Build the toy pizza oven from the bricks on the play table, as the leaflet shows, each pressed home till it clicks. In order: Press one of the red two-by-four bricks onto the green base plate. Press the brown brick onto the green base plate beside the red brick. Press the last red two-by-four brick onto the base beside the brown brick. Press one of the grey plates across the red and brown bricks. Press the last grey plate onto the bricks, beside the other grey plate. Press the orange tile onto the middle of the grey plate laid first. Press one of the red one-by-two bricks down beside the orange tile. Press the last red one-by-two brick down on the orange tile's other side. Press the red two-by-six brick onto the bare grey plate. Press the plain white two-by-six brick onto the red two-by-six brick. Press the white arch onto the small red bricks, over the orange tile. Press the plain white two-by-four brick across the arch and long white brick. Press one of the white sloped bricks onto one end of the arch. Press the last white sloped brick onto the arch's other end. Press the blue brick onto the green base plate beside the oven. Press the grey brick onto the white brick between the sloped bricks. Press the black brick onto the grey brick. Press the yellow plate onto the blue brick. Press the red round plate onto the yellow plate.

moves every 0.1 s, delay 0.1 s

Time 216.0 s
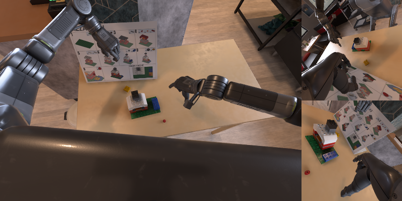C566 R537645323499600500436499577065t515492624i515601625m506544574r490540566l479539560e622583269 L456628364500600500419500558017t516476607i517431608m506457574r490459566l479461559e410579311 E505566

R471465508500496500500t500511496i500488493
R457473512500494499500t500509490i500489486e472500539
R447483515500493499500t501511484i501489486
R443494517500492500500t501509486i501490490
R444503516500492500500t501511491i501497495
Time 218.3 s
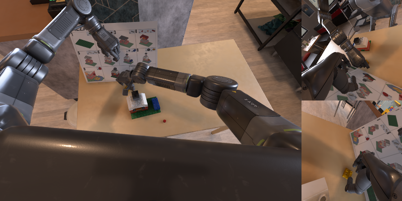C566 R470667344500600500415500552022t516522607i517572608m506544574r490540566l478539560e558596299 L456628363500600500419500558017t516476607i517431608m506457574r490459566l479461559e410579310 E505566

hold
hold
hold
R500503500t501505500i501495500
R500508500
R500509499i501495500
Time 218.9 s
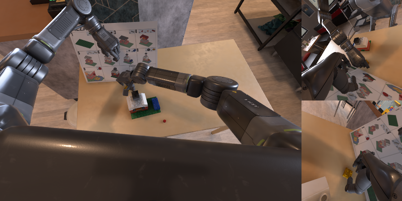C566 R470667344500600500415500552020t517522607i517571608m506544574r490540566l478539560e558596299 L456628363500600500419500558017t516476607i517431608m506457574r490459566l479461559e410579310 E505566

R500507499i500495500
Rt500501500i500495500
Rt500502500i500495500
R501499499t500503500i501495500
Rt500504500i501495500
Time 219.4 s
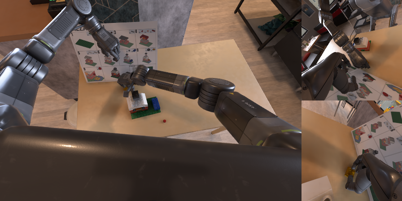C566 R470671344500600500415500552011t517527607i518563608m506544574r490540566l478539560e556597298 L456628363500600500419500558017t516476607i517431608m506457574r490459566l479461559e410579310 E505566

Rt500504500i501495500
Rt500500499i500498499
Rt500503498i500496497m500500498r500500498l500500498
R501499499m500500497r500500497l501500497
R500495499m500500497
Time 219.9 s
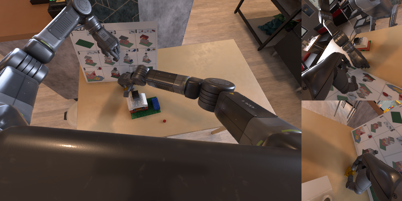C566 R470671344500600500415500552009t517529607i518561608m506544574r490540566l478539559e556597298 L456628363500600500419500558017t516476607i517431608m506457574r490459566l479461559e410579310 E505566

R501491499m500500497r500500497l501501497
R501485499m500500497r500500497e505493505
R501481499e505491506
R500486499m500500497r500500497l500500498e503494504
hold
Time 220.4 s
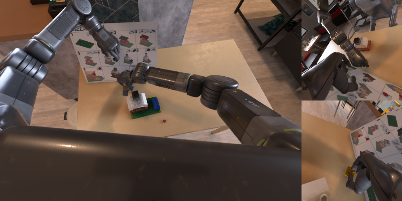C566 R470666344500600500415500552008t518530607i518561608m506544569r490540561l479540555e559595299 L456629363500600500419500558017t516476607i517431608m506457574r490459566l479461559e410579310 E505566

Rm500500497r500501498l500500498
hold
R502497499
R505489499500501500500m500501499r499501499l500501499
R511481498500502500500
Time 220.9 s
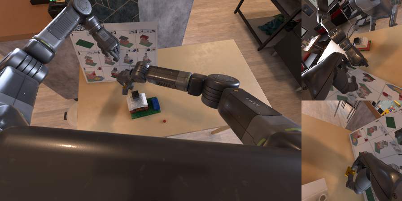C566 R470664344500600500415500552008t518530607i518562608m506544565r490541559l479540553e559595300 L456629363500600500419500558017t516476607i517431608m506457574r490459566l479461559e410579310 E505566

R526480496500505500500
R541484494500509500500
R551488492500514500500
R554488489499517499500
R551490481499521499500e543506478
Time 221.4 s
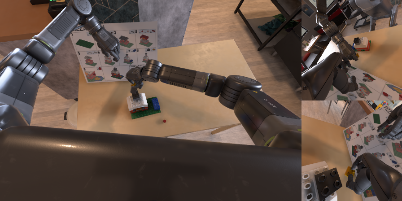C566 R489655341500600500425500566008t518530607i518562608m506545564r490542558l478541552e582596295 L456629363500600500419500558017t516476607i517431608m506457574r490459566l479461559e410579310 E505566

R547492472500524499500e538510473
R539496460500525499500
R531501453499525499500
R522507455499523500500
R515514462500518499500
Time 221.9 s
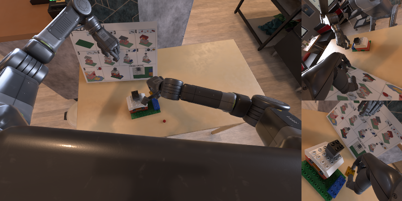C566 R509653323501600499460501592008t518530607i518562608m506545564r490542558l478541552e596604278 L456628363500600500419500558017t516476607i517431608m506457574r490459566l479461559e410579310 E505566

R508519476500511499500
R503518489e499506491
R501511497
hold
hold
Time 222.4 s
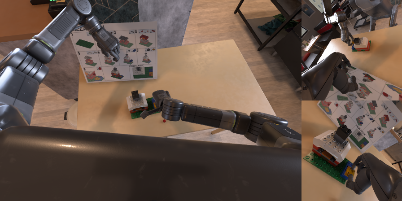C566 R512661315502600499473501596008t518530607i518562608m506545564r490542558l478541552e596608272 L456629364500600500419500558017t516476607i517431608m506457574r490459566l479461559e410579311 E505566

hold
R499502499499501501500
R498505500
R499506499
R500504499
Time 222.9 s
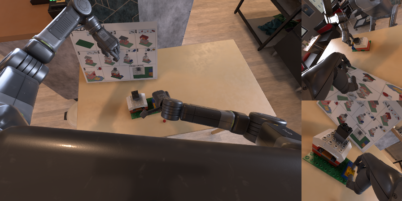C566 R512663315501600498473502596008t518530607i518562608m506545564r490542558l478541552e595609272 L456629364500600500419500558017t516476607i517431608m506457574r490459566l479461559e410579311 E505566

R500503499
R500502499
hold
hold
R501504498
R502508498
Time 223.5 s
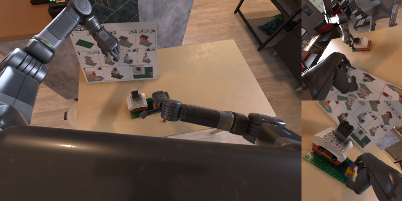C566 R512664315501600498473502596008t518530607i518562608m506545564r490542558l478541552e595609271 L456629364500600500419500558017t516476607i517431608m506457574r490459566l479461559e410579311 E505566

R502510497499500499500
R503511497
R503511497496500498500
R503512496495500498500
R503512496500501499500
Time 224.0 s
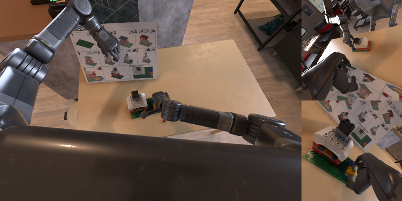C566 R512665315501600497473503596008t518530606i518562606m506545564r490542558l478541552e594609271 L456628364500600500419500558017t516476607i517431608m506457574r490459566l479461559e410579311 E505566

R503511495505500500500
R503512496501500499500
R503511497496500498500
R502508498
R501504498499500499500
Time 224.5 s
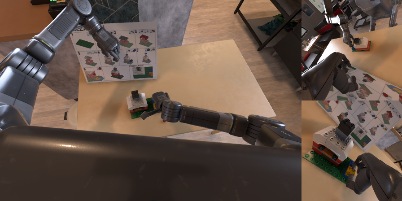C566 R512665315500600499474501596008t518531606i518563606m506545564r490542558l478541552e595610271 L456628364500600500419500558017t516476607i517431608m506457574r490459566l479461559e410579311 E505566

R501501499e500499502
R501500499e500498503
R500499499
R501500499500500500500
hold
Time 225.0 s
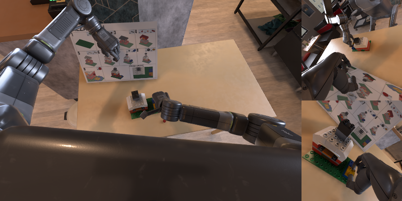C566 R512665315501600498474502596008t518530607i518562608m506545564r490542558l478541552e595609271 L456629364500600500419500558017t516476607i517431608m506457574r490459566l479461559e410579311 E505566

R501500499
Ri501496499
R501499499t500501500i500499500
R501497499t500499500i500501500
R501493499t500498500
R501488499t500497500i500502500
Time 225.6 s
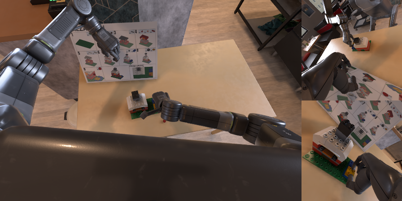C566 R512664315501600498474502596009t518529607i518562608m506545564r490542558l478541552e595609271 L456629364500600500419500558017t516476607i517431608m506457574r490459566l479461559e410579311 E505566

R502485495500502500500t499496500i499505500m500500502r500499502l500499501
R505485490500505500500t499496500i499506500m500499505r500500502l500498503
R512491477501510500500m500500506r501497504l500499503
R518500465501516501500t500499499m500500506e508509474
R520510461501517501500i500501500m500500505r500498503l501499503
